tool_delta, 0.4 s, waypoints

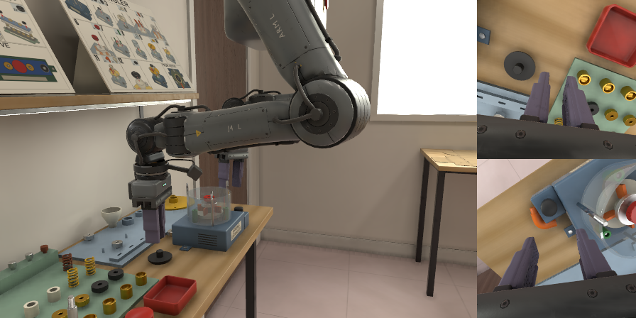R -27 261 988, -7 99 -10, -60 -12 -79, 50. L -177 291 698, 0 100 0, -15 0 -99, 21. Base. Camera 383, 0 19 98, 100 1 0

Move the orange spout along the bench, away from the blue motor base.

R489475560499500491500 L499501500500500500500 B500500500
